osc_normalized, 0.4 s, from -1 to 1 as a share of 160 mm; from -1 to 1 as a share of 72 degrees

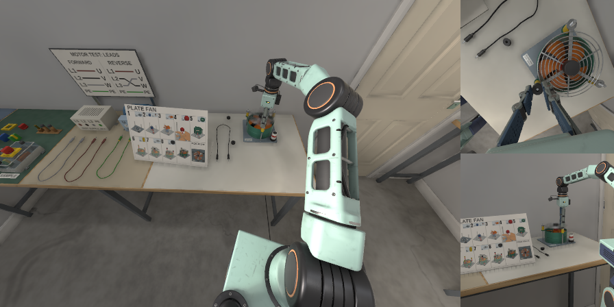R 669 181 156, 0 1 -100, 100 -3 0, 25. Base. Camera -10 158 709, 59 19 -79, 30 -95 0

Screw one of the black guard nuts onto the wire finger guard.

[0.002, -0.002, -0.002, -0.010, 0.005, -0.585, 0.78, 0.000, 0.000, 0.000]
